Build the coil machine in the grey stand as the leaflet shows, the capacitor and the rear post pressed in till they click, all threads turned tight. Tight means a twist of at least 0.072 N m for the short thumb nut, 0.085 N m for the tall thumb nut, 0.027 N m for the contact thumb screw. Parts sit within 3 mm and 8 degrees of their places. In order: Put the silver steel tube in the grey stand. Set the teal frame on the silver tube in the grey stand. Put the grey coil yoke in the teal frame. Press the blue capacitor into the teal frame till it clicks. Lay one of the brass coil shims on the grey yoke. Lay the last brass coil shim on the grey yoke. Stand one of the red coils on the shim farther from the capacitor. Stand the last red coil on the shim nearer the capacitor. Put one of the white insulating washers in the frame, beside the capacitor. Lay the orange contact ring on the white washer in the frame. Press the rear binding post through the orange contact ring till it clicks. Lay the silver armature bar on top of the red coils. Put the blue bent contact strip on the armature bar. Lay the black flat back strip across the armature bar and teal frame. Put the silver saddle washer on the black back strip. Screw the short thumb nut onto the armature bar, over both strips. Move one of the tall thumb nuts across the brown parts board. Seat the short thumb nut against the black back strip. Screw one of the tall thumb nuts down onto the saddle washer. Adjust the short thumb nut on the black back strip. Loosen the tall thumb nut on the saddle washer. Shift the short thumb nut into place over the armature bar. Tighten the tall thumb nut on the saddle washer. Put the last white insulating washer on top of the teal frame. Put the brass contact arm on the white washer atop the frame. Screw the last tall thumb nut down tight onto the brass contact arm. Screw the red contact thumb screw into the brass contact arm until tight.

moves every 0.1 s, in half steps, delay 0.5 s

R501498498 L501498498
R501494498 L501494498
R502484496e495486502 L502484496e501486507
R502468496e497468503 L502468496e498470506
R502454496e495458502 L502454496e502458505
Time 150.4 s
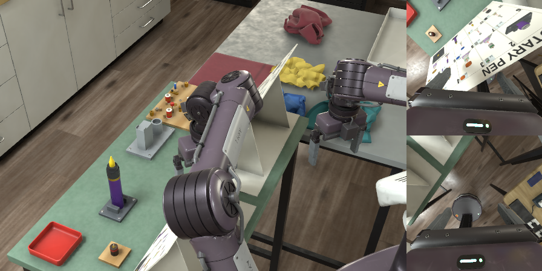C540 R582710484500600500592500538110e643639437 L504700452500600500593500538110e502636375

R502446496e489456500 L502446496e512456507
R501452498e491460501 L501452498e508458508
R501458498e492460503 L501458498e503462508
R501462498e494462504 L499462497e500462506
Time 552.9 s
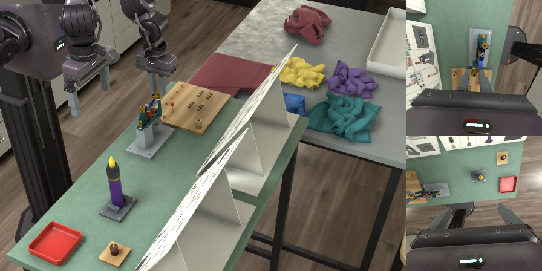C540 R435683504500600500456500410110e359615512 L469719565500600500407500536022e466630639

L499500504500440500500
L499500504500480500500
hold
L497498503500500500496
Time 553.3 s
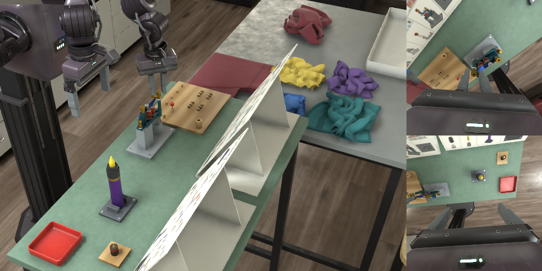C540 R435683504500600500456500410110e359615512 L469718565500600501408500460022e466630639

hold
hold
hold
hold
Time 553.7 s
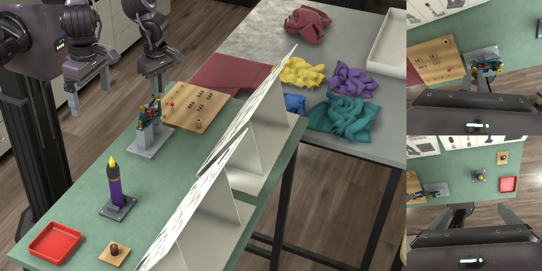C540 R435683504500600500456500410110e359615512 L469718565500600501429500430012e467632639

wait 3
L497498503500544500500
L497498503500588500500e487482498
L497498505498602501500
L499500504500602500500e480478496
L499500503500602500500
L499498503500602500500
L499498503501602502500e477478493
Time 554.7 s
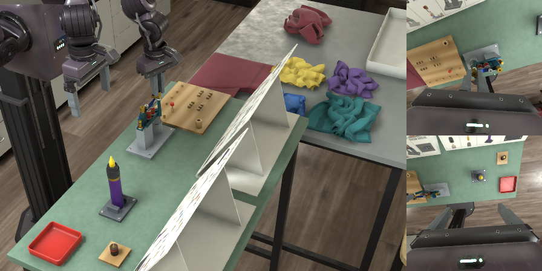C540 R435683504500600500456500410110e359615512 L469718565500600501426500433012e467632638

L499500503501602502500
L499498503500602500500
L497498503500602500500e473478494
L499498503500602500500
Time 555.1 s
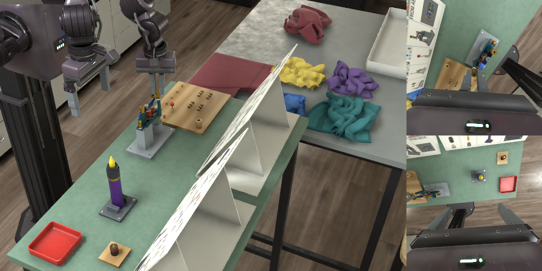C540 R435683504500600500456500410110e359615512 L469718565500600500401500514012e463627639

L499498504500602500500
L499498504498602501500e472482492
L499498503500600500500e479486492
L499498503500602500500e492496494
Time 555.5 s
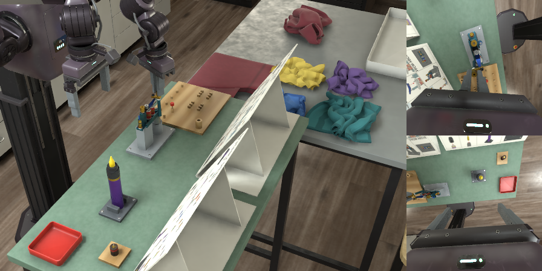C540 R435683504500600500456500410110e359615512 L469719565500600501433500574012e458622638

L499498503501602502500e501502496
L499498503501602502500e503504497
L499498503500602500500e506504498
L497498503498602501500e504502499
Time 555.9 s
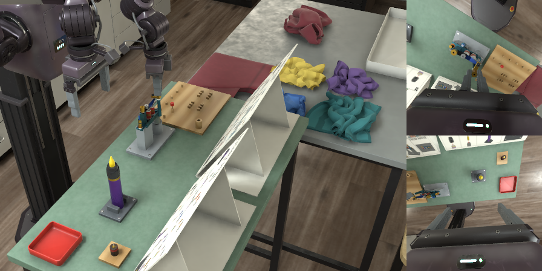C540 R435683504500600500456500410110e359615512 L469719565500600500515500599012e451617637

L497498505498602501500e501502497
L499498504501602502500e499502496
L499498503501602502500e498502494
L499498503500602500500e500502494
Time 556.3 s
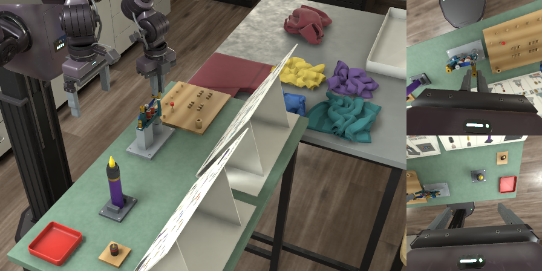C540 R435683504500600500456500410110e359615512 L469719565500600500580500560012e450616636

L499498503500602500500e503504497
L499498503500602500500e505504496
L499498503501602502500e501502496
L499498504501602502500e498502494
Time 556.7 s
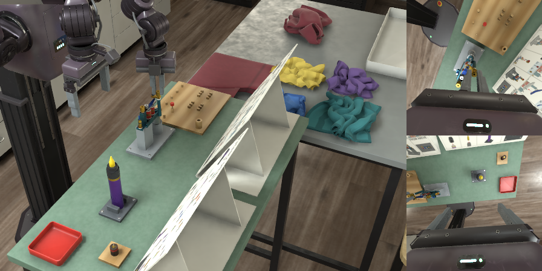C540 R435683504500600500456500410110e359615512 L469719565500600500599500485012e450616637

L499498504500602500510
L497498503500602500500
L497498503500594500500
L499498504500558500500
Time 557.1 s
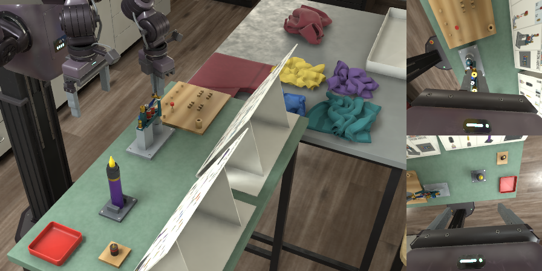C540 R435683504500600500456500410110e359615512 L469719565500600500559500420012e450616636

L501498504500520500500
hold
hold
hold
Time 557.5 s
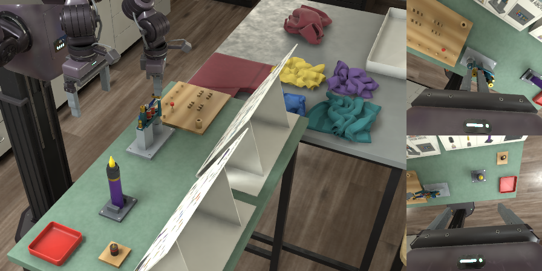C540 R435683504500600500456500410110e359615512 L469719565500600500485500401012e447614635

hold
L497498503500456500500
L497500503500412500500
L499500503500398500500
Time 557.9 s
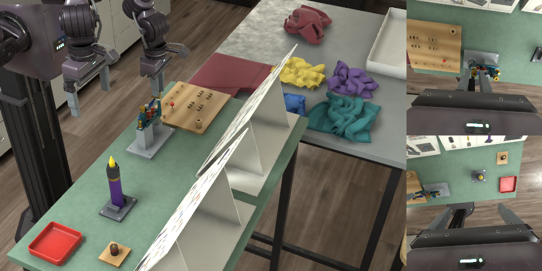C540 R435683504500600500456500410110e360615513 L469718565500600500460500409022e444613635

L501500502500398500500
L499498504499398498500
L497498503499398498500
L497500503500400500500
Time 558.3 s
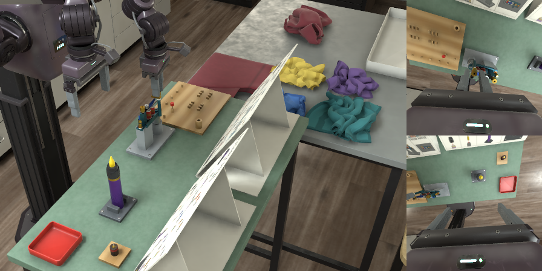C540 R435683504500600500456500410110e359615512 L469718565500600500473500404022e445614635

L499500503500400500500
L499498503499398498500
L499500503499398498500
L499500503500398500500
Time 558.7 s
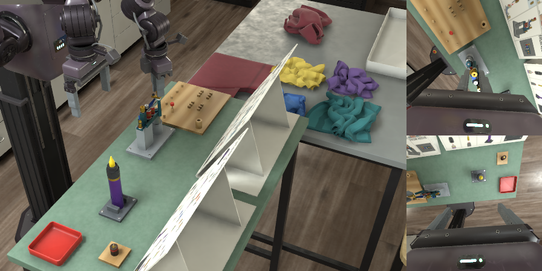C540 R435683504500600500456500410110e360615512 L469718565500600500557500418022e453618637

L499498503500398500500
L499498503499398498500e516520499
L497500505499398498500
L497500505500398500500
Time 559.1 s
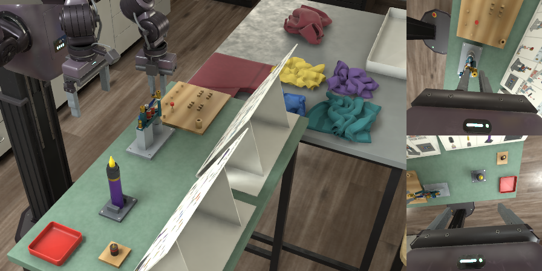C540 R435683504500600500456500410110e359615512 L469718565500600500598500482022e459623638

L499500503500398500500e509512495
L501500502499398498500e500502494
L499498503499398498500e498500494
L497498503500398500500e501504496
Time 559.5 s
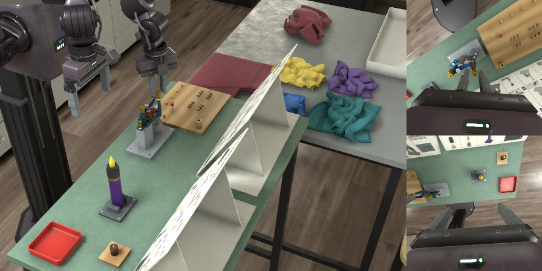C540 R435683504500600500456500410110e359615512 L469719565500600500582500557022e464628639

L499498503500398500500e496498495
L499500504500398500500
L499500504500398500500e499502496
L499500504500398500500
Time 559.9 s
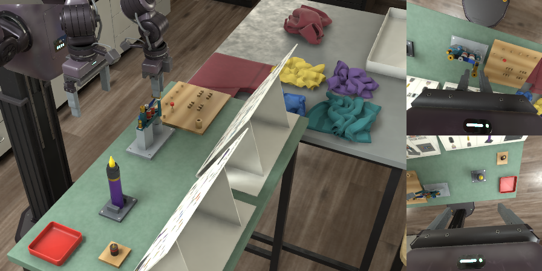C540 R435683504500600500456500410110e359615512 L469719565501600500517500598022e466631639

L499498503499398498500e499498496
L499498503499398498500e497496497
L497498503500398500500e497498497
L497500503500398500500e501504497
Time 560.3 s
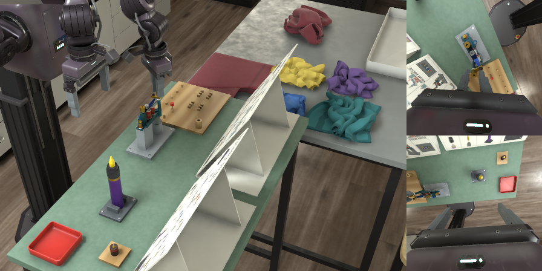C540 R435683504500600500456500410110e359615512 L469719565500600500443500582022e466631639

L499498504500398500486e501502497
L501498504500398500500
L499498503499406498500e511518496
L499500503500442500500
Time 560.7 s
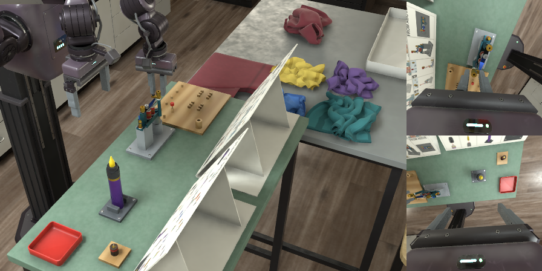C540 R435683504500600500456500410110e359615512 L469719565500600500402500517022e466631639

L499500503500480500500
hold
hold
hold
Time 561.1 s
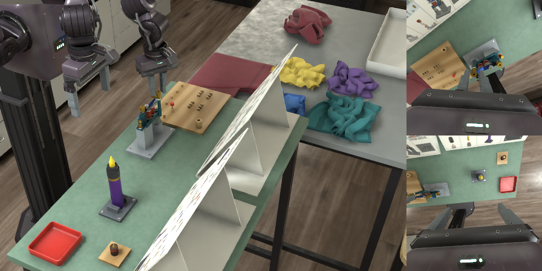C540 R435683504500600500456500410110e359615512 L469719565500600501418500443016e467632639

hold
L497500503500544500500
L497500503500588500500e485480498
L497500503500602500500
L497500503501602502500
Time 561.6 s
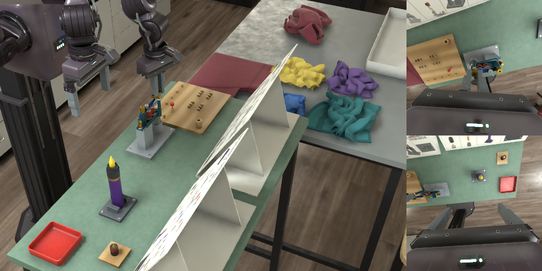C540 R435683504500600500456500410110e359615512 L469719565500600501429500430012e468633638

L499500503501602502500e480478496
L499500503500602500500
L499500503500602500500
L499500503500602500500e477478495
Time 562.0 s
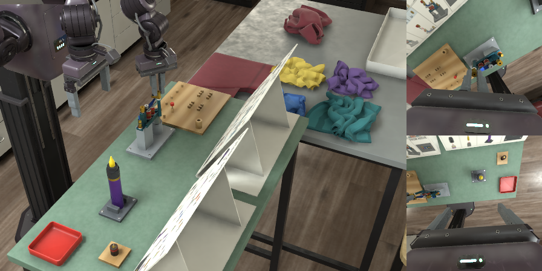C540 R435683504500600500456500410110e359615512 L469719565500600501406500466012e466631638

L499500503498602501500
L497500503500602500500
L497500505500602500500e472480492
L499500504501602502500
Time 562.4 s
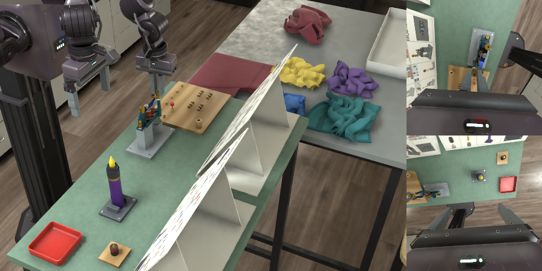C540 R435683504500600500456500410110e359615512 L469719565500600501409500543012e462626638

L499500503501602502500
L499500503500602500500
L499500504500602500500e486492494
L499500504500602500500e499500496
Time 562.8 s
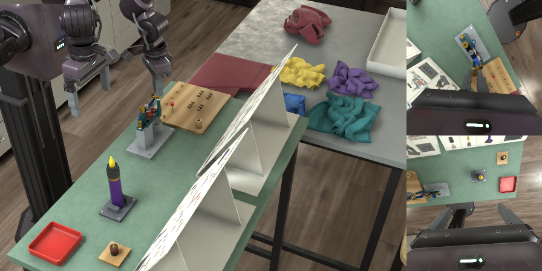C540 R435683504500600500456500410110e359615512 L469719565501600500466500594012e457621638

L499500503500602500500e505504496
L499500503501602502500
L499500503501602502500e499502496
L497498505500602500500e506506500
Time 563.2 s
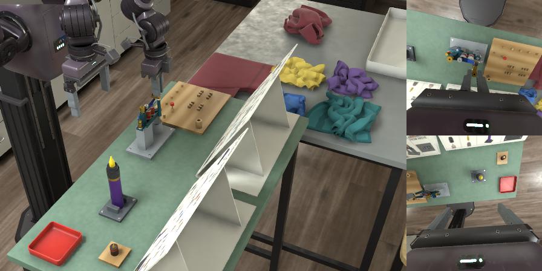C540 R435683504500600500456500410110e359615512 L469719565500600500543500590012e451617636

L497498505498602501500e504502499
L499498503499600503500e501502496
L499498503501600502500e505506494
L499498503500602500500e505506494
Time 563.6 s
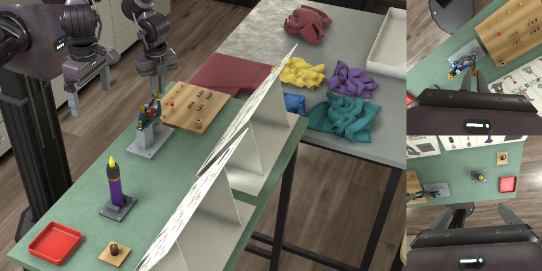C540 R435683504500600500456500410110e359615512 L469719565500600500594500533012e450616636

L499498503500602500500e501502496
L499498503500602500500e500502494
L499498503500602500500e498502494
L499498504501602502510
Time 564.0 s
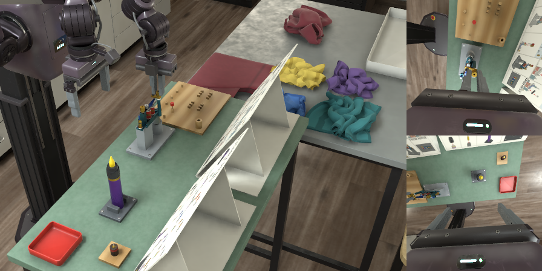C540 R435683504500600500456500410110e359615512 L469719565500600500594500467012e450616636

L499498504501602502500e482492489
L499498503500596500500
L499498503500560500500
hold
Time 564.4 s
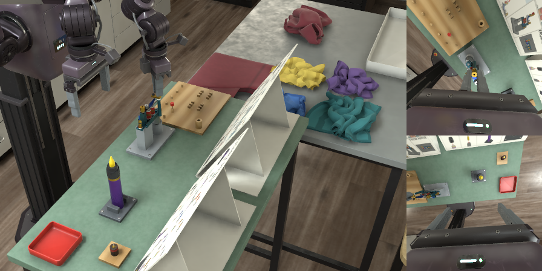C540 R435683504500600500456500410110e359615512 L469719565500600500534500406012e450616636

hold
hold
hold
hold
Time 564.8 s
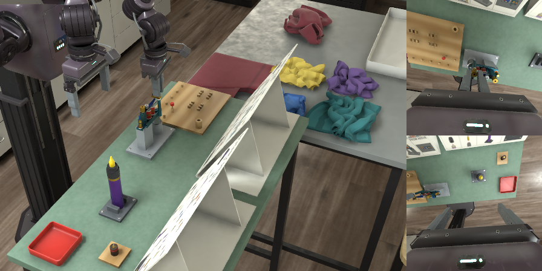C540 R435683504500600500456500410110e359615512 L469719565500600500463500407021e446614635

hold
L497500503500456500500
L499500503500414500500
L501498502497400499500
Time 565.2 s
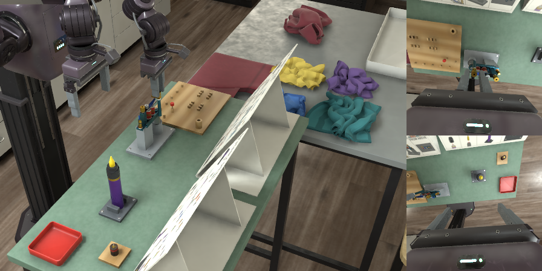C540 R435683504500600500456500410110e360615512 L469719565500600501460500408022e445614634

L499498504499398498500
L497500505500398500500
L497500503500398500500
L499500503500398500500
L499498503499398498500
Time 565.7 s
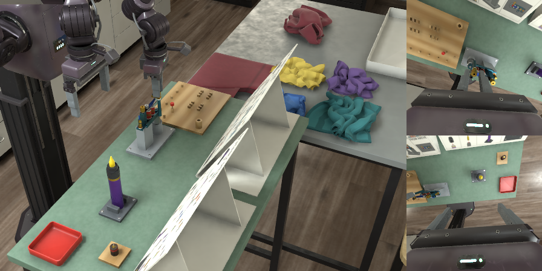C540 R435683504500600500456500410110e359615512 L469719565499600501492501400022e448615635

L499500503499398498500
L499500504500398500500
L499500503500398500500
L499498503499398498500e518520497
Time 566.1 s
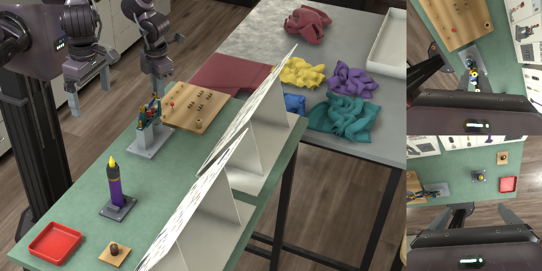C540 R435683504500600500456500410110e359615512 L469719565499600500565500424022e455620638

L499498503499400498500
L497500503500398500500
L497500503500398500500
L499500504500398500500e503508497
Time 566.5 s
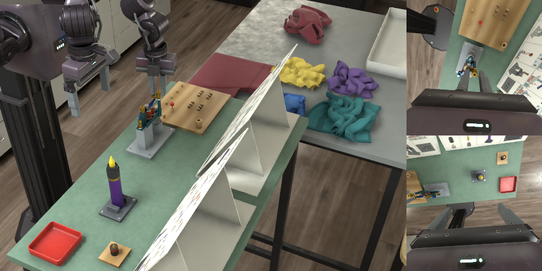C540 R435683504500600500456500410110e359615512 L469719565500600500600500492022e461625639

L499498504500398500500e494496495
L499498503499398498500e496496495
L499498503499398498500e500502494
L499500503500398500500e498502494
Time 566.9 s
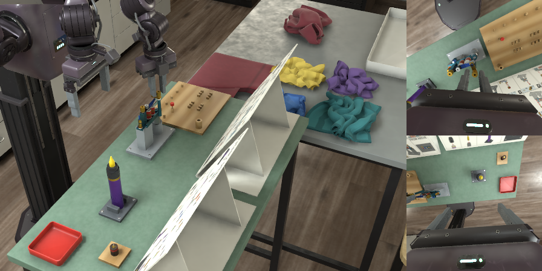C540 R435683504500600500456500410110e359615512 L469719565500600500576500565022e466630639

L499500503500398500500e501506496
L499498504500398500500e501502496
L499498504500398500500e497498497
L499500503499398498500e499502496
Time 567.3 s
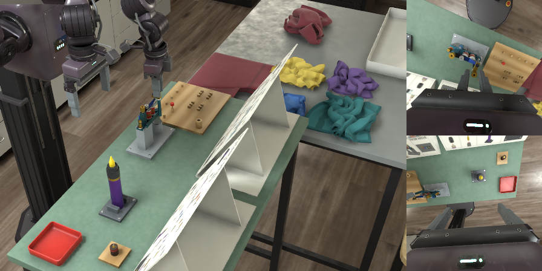C540 R435683504500600500456500410110e359615512 L469719565500600500517500598022e466631639

L499500503499398498500e501502496
L499498503500398500500e503504497
L497498503500398500500e501502497
L499500504500398500486e501504497
